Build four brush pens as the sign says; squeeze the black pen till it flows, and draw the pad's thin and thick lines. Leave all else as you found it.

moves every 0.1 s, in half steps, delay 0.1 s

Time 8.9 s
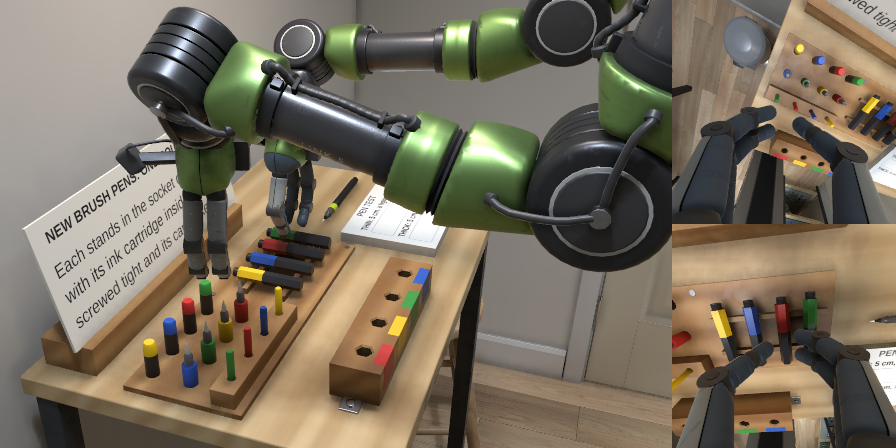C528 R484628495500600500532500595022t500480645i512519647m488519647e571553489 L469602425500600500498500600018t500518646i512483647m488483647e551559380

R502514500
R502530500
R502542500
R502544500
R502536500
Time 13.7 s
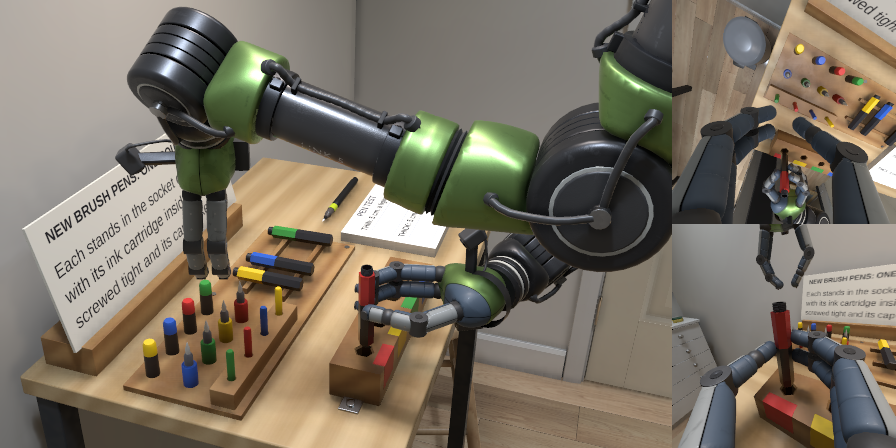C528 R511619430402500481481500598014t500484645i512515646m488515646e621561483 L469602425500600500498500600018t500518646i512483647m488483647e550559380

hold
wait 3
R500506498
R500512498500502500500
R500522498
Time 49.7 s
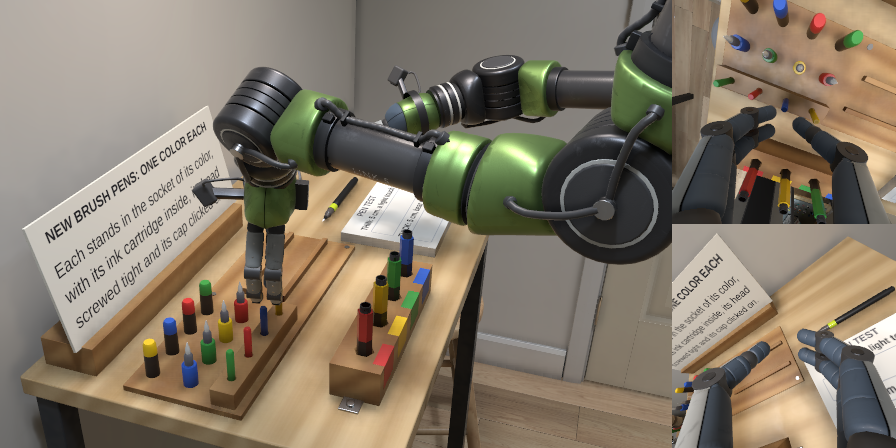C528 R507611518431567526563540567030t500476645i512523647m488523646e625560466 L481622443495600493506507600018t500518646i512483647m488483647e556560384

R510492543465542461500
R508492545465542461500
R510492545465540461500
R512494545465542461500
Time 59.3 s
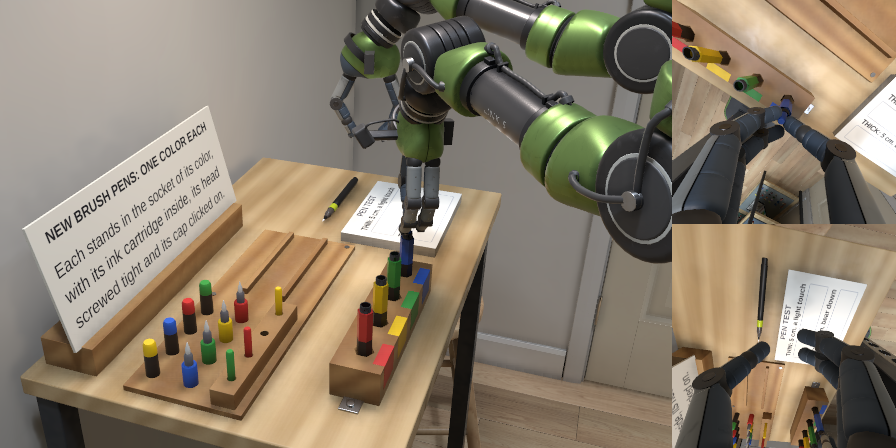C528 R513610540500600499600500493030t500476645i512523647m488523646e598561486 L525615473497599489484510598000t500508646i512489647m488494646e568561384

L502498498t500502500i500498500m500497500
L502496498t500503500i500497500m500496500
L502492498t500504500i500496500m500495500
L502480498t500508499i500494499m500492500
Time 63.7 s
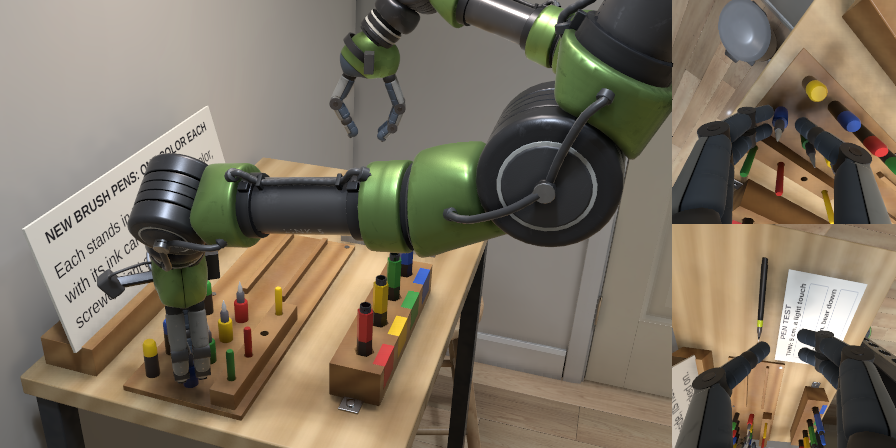C528 R512610540500600500600500493030t500476645i512523647m488523646e598561486 L459637427501600497472504596024t500521646i512480647m488480647e542556384

hold
Lt500496500i500505500m500505500
Lt500495500
Lt500495500i500506500m500506500
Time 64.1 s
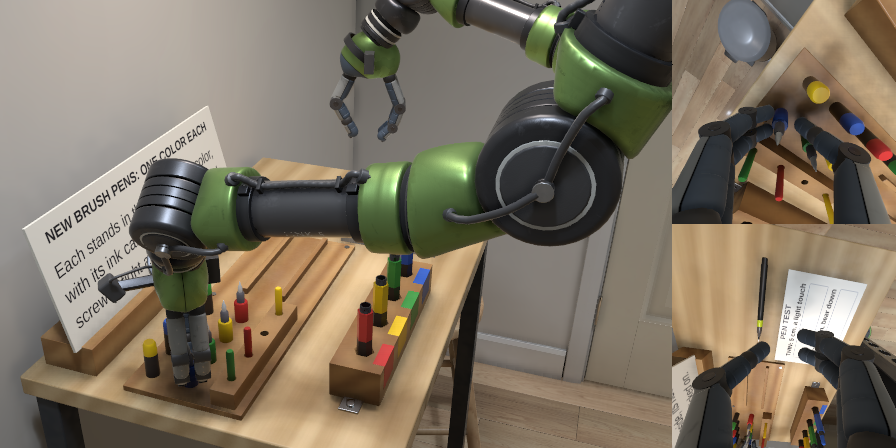C528 R513610540500600500600500493030t500476645i512523647m488523646e598561486 L459638427501600497472503596018t500518646i512483647m488483647e542556384

Lt500495500i500506500m500506500
Lt500495500i500506500m500506500
Lt500495500i500501500m500506500
Lt500499499i500503499m500502499
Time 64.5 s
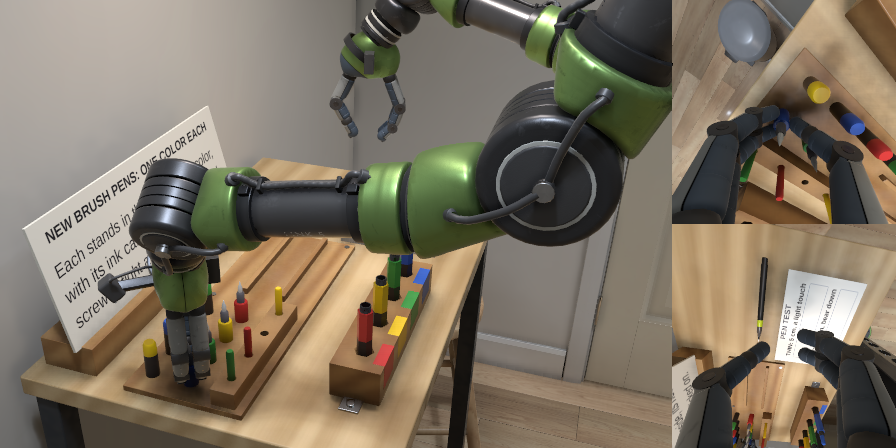C528 R512610540500600500600500493030t500476645i512523647m488523646e598561486 L459637427501600497472503596009t500514646i512487648m488488648e542556384

Lt500496498i500505498m500504498
Lt500494497i500507497m500505497
hold
Lm500505498
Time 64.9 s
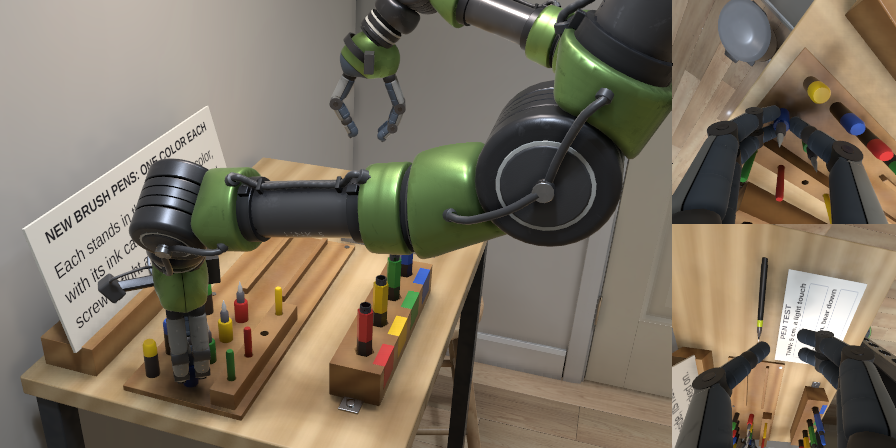C528 R512610540500600500600500493030t500476645i512523647m488523646e598561486 L459638427501600497472504596008t500513645i512488647m488489647e542556384

L502498500
hold
hold
hold
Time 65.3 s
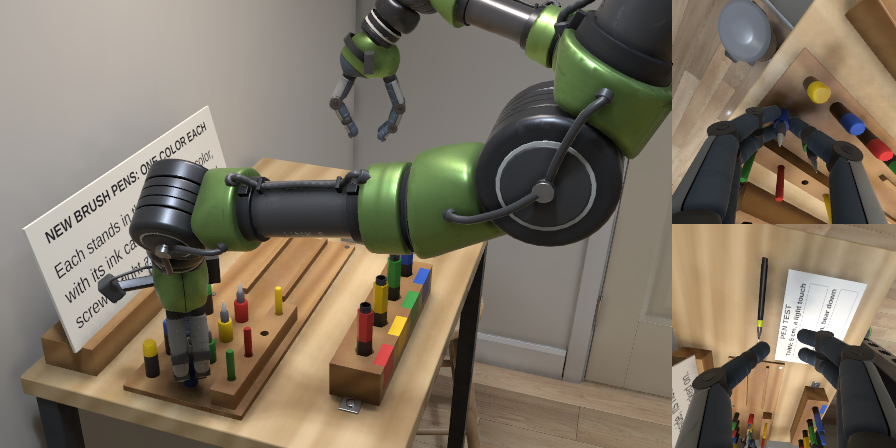C528 R512610540500600500600500493030t500476645i512523647m488523646e598561486 L459638427501600497472504596007t500513645i512488647m488489647e542556384

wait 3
L502484500
L502466500
L502440500
L506422501
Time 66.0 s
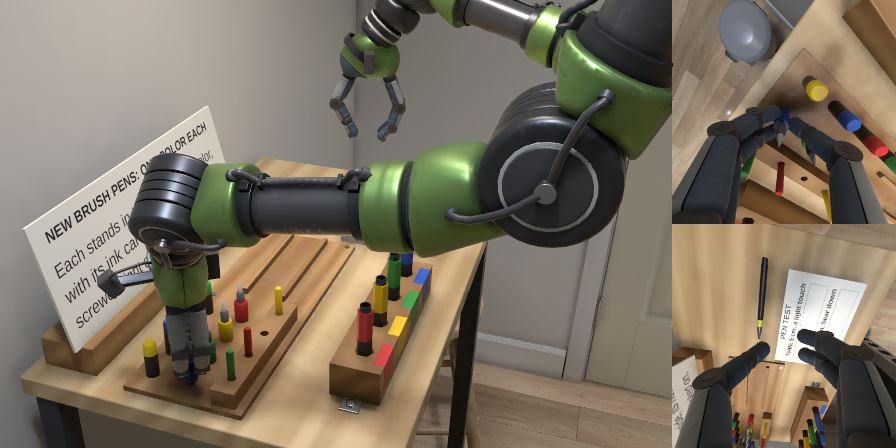C528 R512610540500600500600500493030t500476645i512523647m488523646e598561486 L459634427501600497472503596007t500513645i512488647m488489646e543556384

L519406512
L538402525500498500500
L566424544t500493498i500507498m500506498
L587448560t500492497
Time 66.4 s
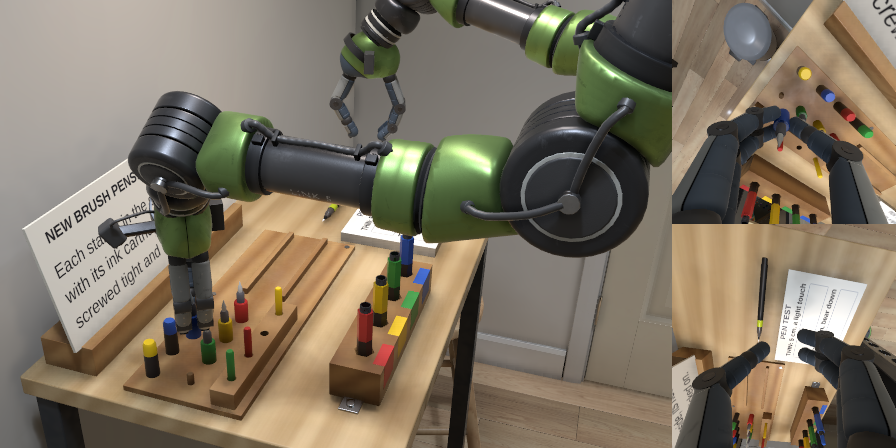C528 R512610540500600500600500493030t500476645i512523647m488523646e598561486 L463618430501600497472503596007t500513645i512488647m488489646e550559383

L602470571
L606476574m500506498
L606478574t500494497
L606478574t500495498i500506498m500505498
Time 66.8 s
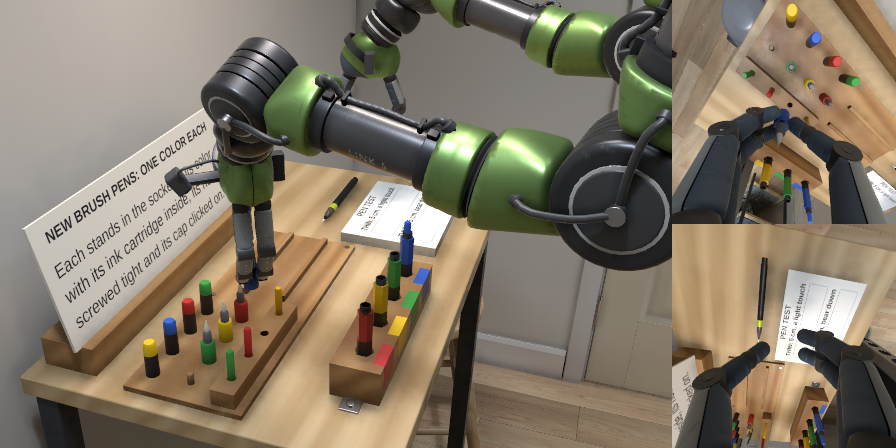C528 R513610540500600499600500493030t500476645i512523647m488523646e598561486 L481612443501600497471504596007t500512645i512488647m488489647e560561382

L604478574500498498500
L604478574
L604478574
L606478574
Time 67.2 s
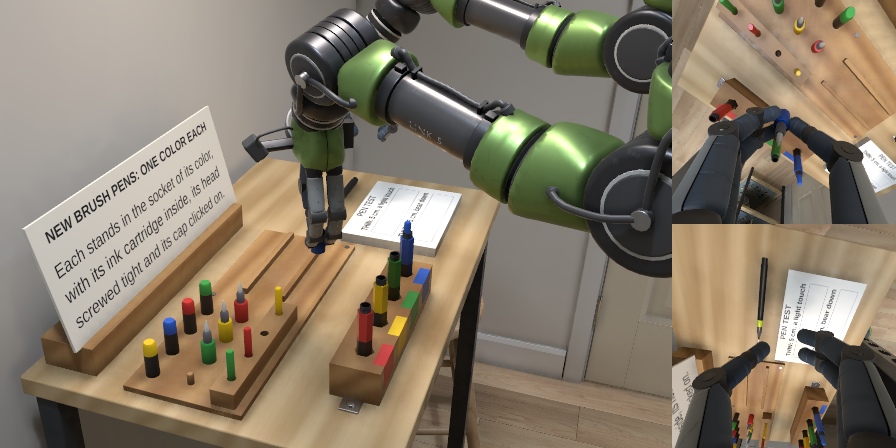C528 R513610540500600500600500493030t500476645i512523647m488523646e598561486 L500608457501600496470504595007t500513645i512488647m488489646e566561381

L604480572
L598486567
L580494553
L555498537m500504499
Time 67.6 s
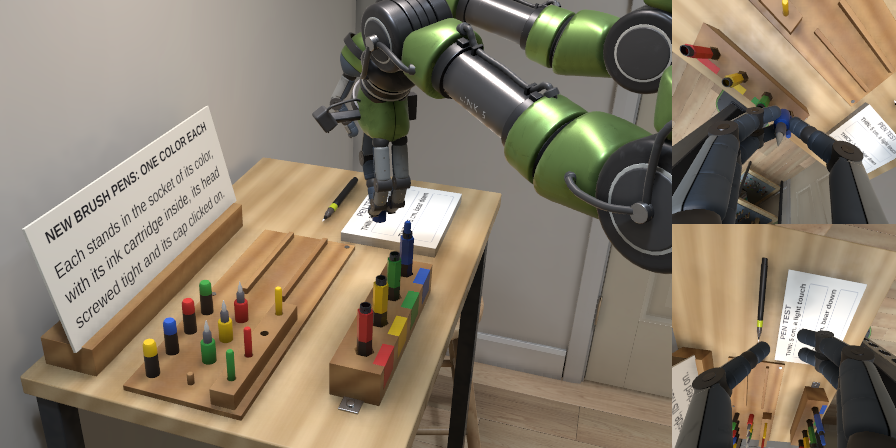C528 R513610540500600499600500493030t500476645i512523647m488523646e598561486 L518605470501600496470504595007t500513645i512488647m488489646e568561382

L528500519
hold
hold
L502498498
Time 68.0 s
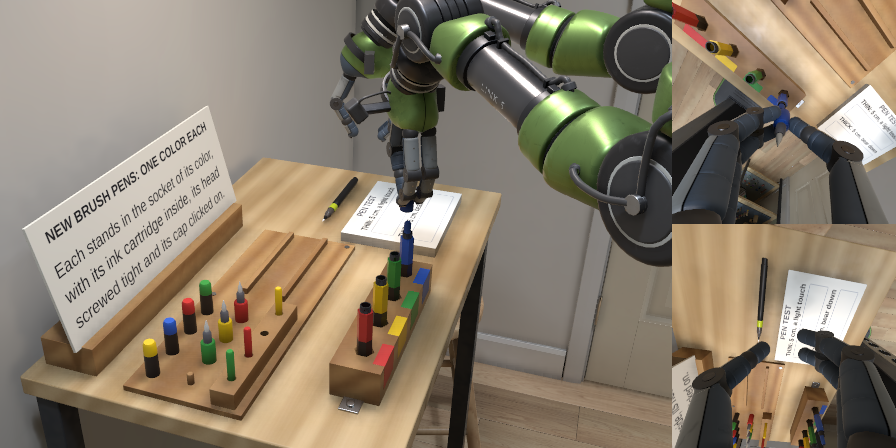C528 R513610540500600499600500493030t500476645i512523647m488523646e598561486 L523605474501600496470504595007t500513645i512488647m488489647e568561383

hold
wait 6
L500500496
hold
hold
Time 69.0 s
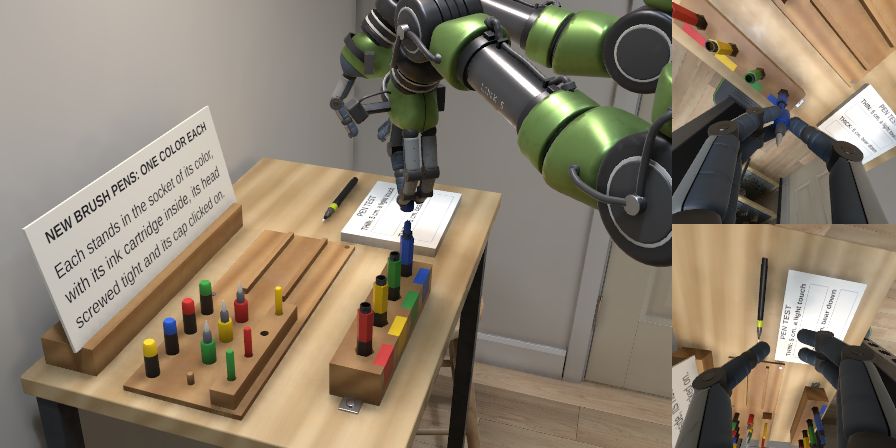C528 R513610540500600499600500493030t500476645i512523647m488523646e598561486 L523605474502600497471504595007t500513645i512488647m488489647e568561383

hold
L502506496498500500500t500494498m500505497
L505516494496500500500i500507497m500506497
L505526494494500499500m500506498
L503532494
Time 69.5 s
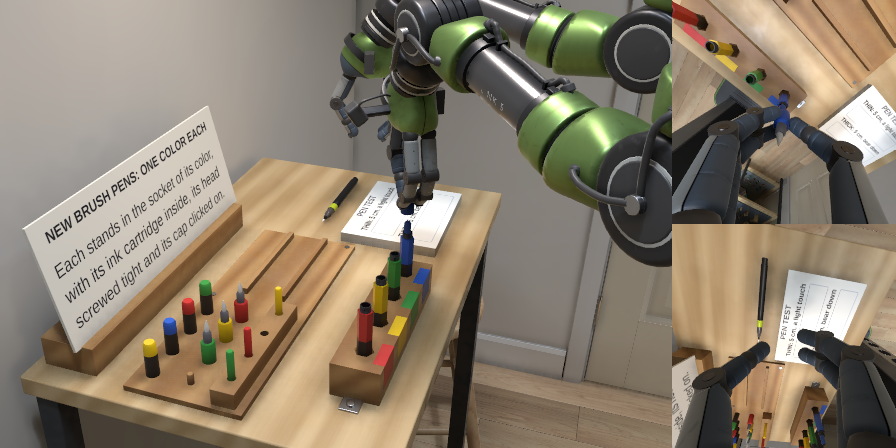C528 R513610540500600499600500493030t500476645i512523647m488523646e598561486 L523607473502600495471505595007t500513645i512488647m488489646e568561383

L502530496t500493498
L502526496m500505498
L502520498
L500516498500502500500
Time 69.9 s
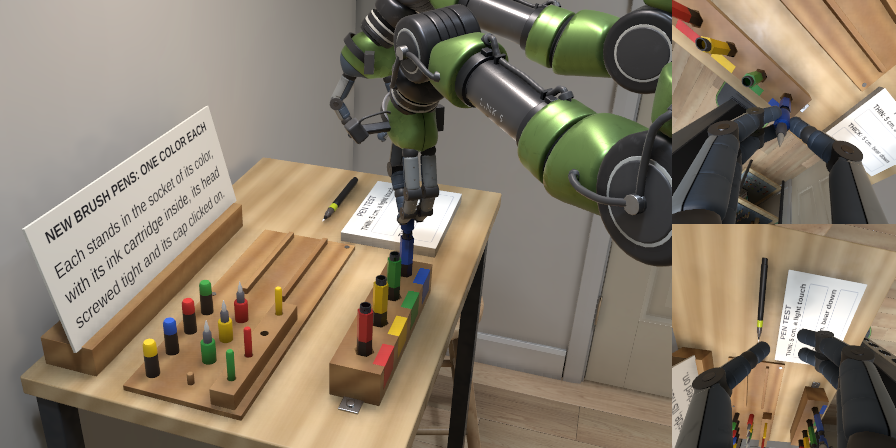C528 R513610540500600499600500493030t500476645i512523647m488523646e598561486 L524612473502600493471507595007t500513645i512489647m488489646e568561383

L500508498500514500500
L502506496500530500500t500492497i500507497m500506498
L504506496500558500500t500491497i500508497m500507498
L504506496500582500500t500491496i500509496m500508497
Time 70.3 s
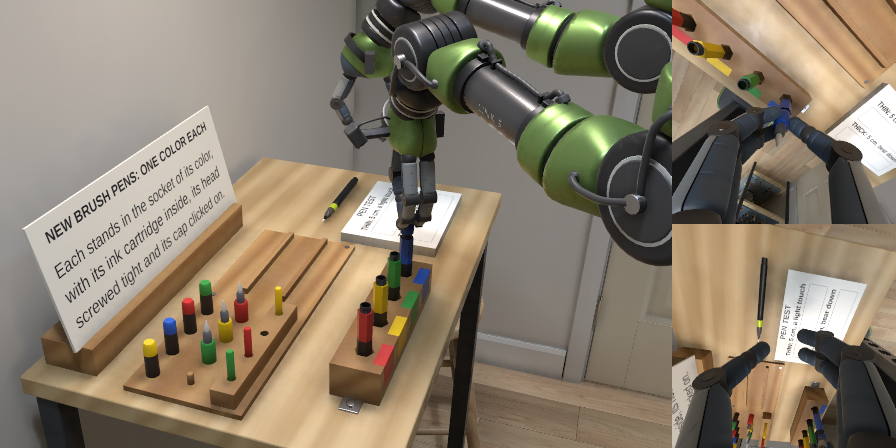C528 R513610540500600499600500493030t500476645i512523647m488523646e598561486 L524613473501600493482507598006t500512645i512488646m488489646e567561384

L505504494498606500500
L505504494498624500500
L504500496500632500500i500509497
L504500496500634498500
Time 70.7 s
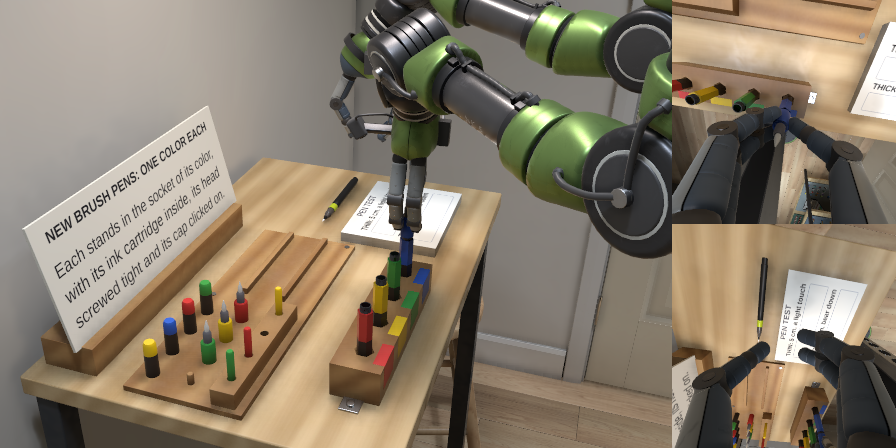C528 R512610540500600499600500493030t500476645i512523647m488523646e598561486 L524614472496600493547508588005t500512644i512489646m488489646e563560388

L504498496500624498500
L502498496500608498500t500494498i500507498m500506498
L500498496500582498500t500498499i500502499m500502499
L500498498500556498500t500501500i500499500m500499500
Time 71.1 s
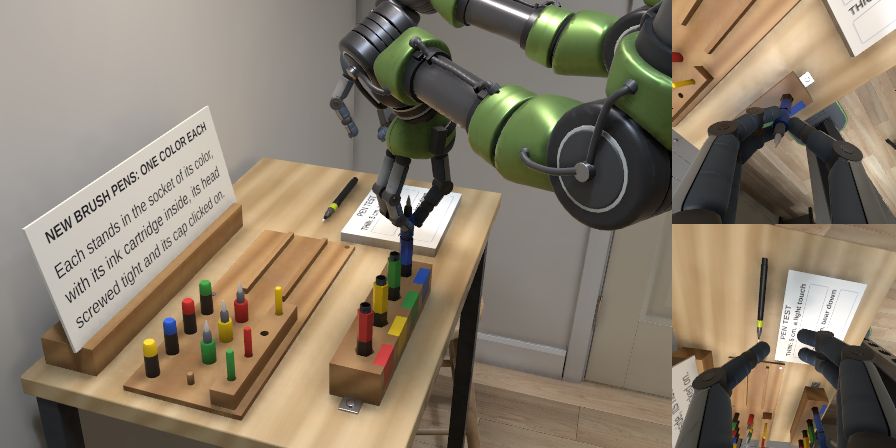C528 R513610540500600499600500493030t500476645i512523647m488523646e598561486 L524614472492600498594508533006t500512645i512488647m488489646e559558395

L502500498500522500500t500502500i500498500m500498500
L504500500500492502500t500503500i500497500m500497500
L504500500495458516500t500504500i500496500m500496500
L504500502490430527500t500497501i500501500m500499500
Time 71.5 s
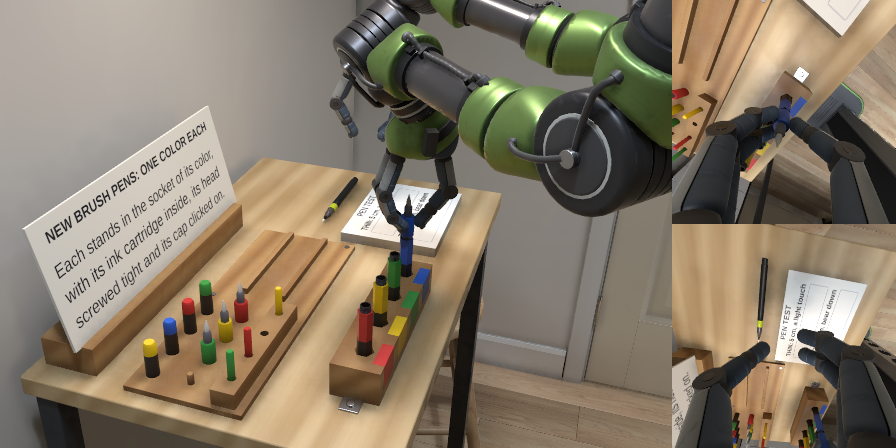C528 R513610540500600499600500493030t500476645i512523647m488523646e598561486 L524614472492600498597509523012t500515645i512486647m488487646e559558396

L506502505480406538500t500497501i500501500
L503502508472394540500t500496500i500501500m500500501
L501502508469396535500t500499499i500503499m500501500
L499500508469410529500t500495497i500506497m500505498
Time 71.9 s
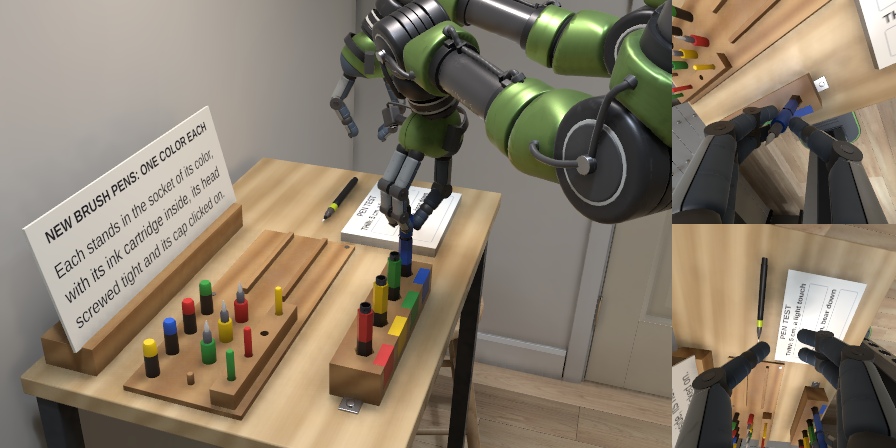C528 R513610540500600500600500493030t500476645i512523647m488523646e598561486 L524614473477594474565534568011t500513646i512485647m488485647e562558398

L502500504480454518500t500492496i500509496m500509496
L504498500491504509500t500491496i500508497
L507498493498552502500
L507498489500586502500
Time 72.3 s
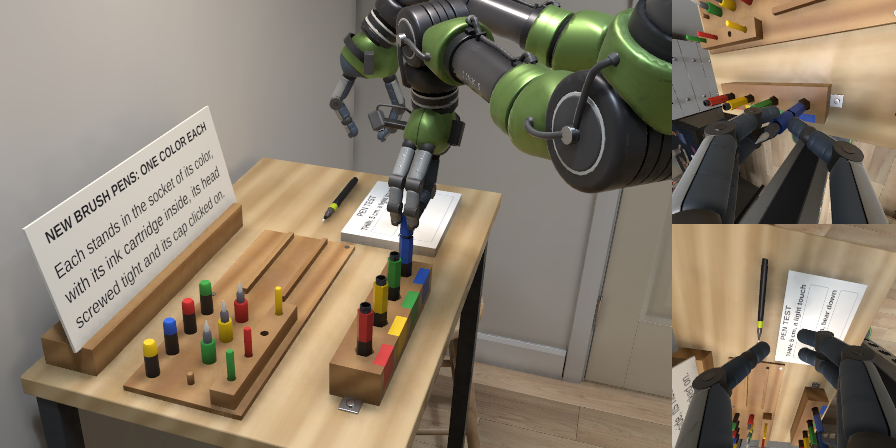C528 R512610540500600499600500493030t500476645i512523647m488523646e598561486 L524615474475588459545548575008t500512644i512487646m488487646e562557402

L509500487500612500500t500494499i500507498m500506498
L507502487498630500500t500496499i500506498m500505498
L505502486498638500500t500495499m500506498
L501502486500640502500t500493497i500507497m500507497
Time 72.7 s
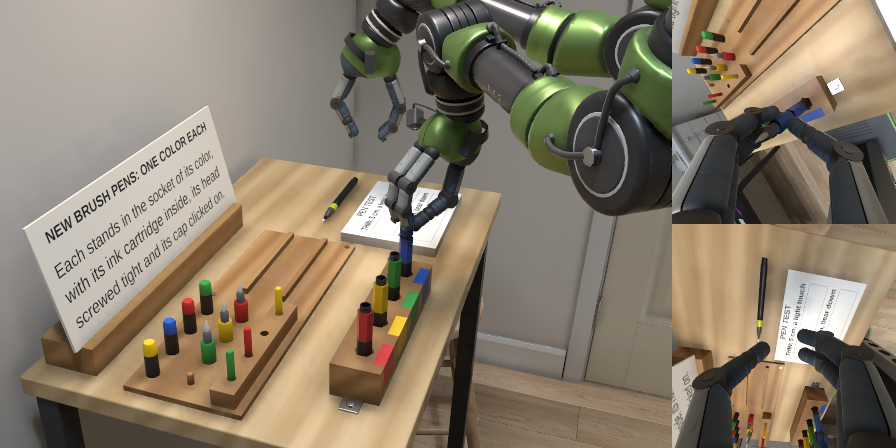C528 R513610540500600499600500493030t500476645i512523647m488523646e598561486 L525614472454587485583549528008t500512644i512487647m488486646e566559393

L499500486500640502500t500492497i500508497m500508497
L497500486500642502500
L495498490498642500500t500494498m500507497
L493498491498642500500t500496499i500506498m500506498
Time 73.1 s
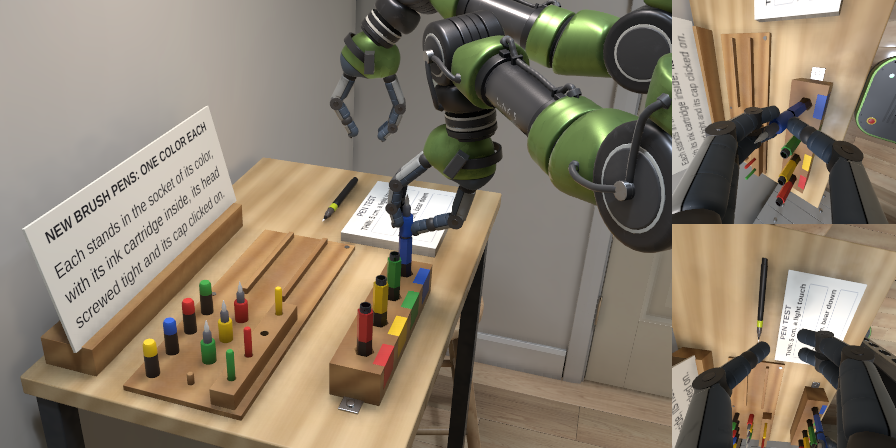C528 R513610540500600499600500493030t500476645i512523647m488523646e598561486 L525615471459587527574549454008t500512644i512487646m488487646e568561384

L493500493498642502500
L490500495500642502500
L490500497500642502500t500494498i500507497m500507497
L490498499500642502500t500493497i500508497
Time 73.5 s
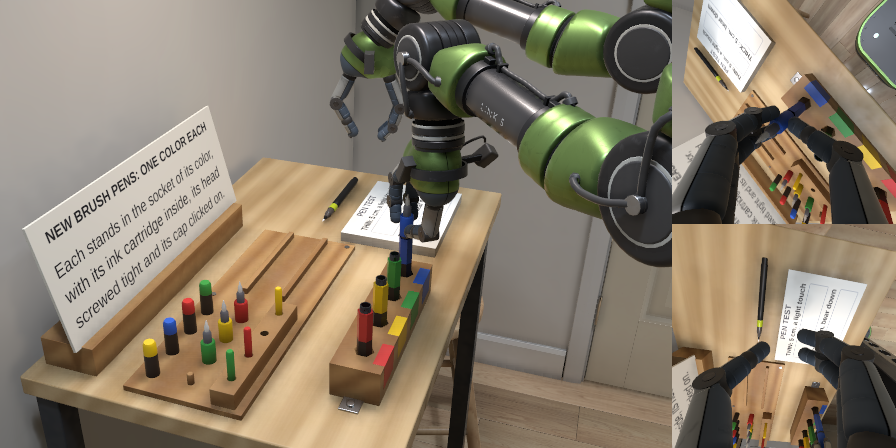C528 R513610540500600499600500493030t500476645i512523647m488523646e598561486 L523615471494587548510549413008t500512644i512487647m488487646e567561384

L492498501500642500500m500508497
L493498505500642500500
L495498508500642502500
L495498508500640502500
